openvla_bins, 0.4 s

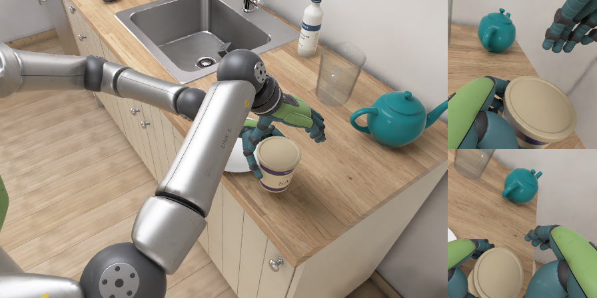R 115 -20 736, -1 67 74, 93 -26 25, 96, tips 15 -19 120, 21 112 121, 4 112 122, -13 113 118, -28 109 99. L 111 36 821, 43 90 -4, -85 39 -36, 70, tips 15 -5 125, 21 -91 125, 4 -90 125, -13 -85 122, -28 -88 109. Camera 1630, 0 -67 -74

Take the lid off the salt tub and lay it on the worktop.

125 142 160 131 127 129 255 128 128 128 128 128 128 128 128 128 128 128 128 128 128 128 127 128 129 131 127 129 148 128 128 128 128 128 128 128 128 128 128 128 128 128 128 128
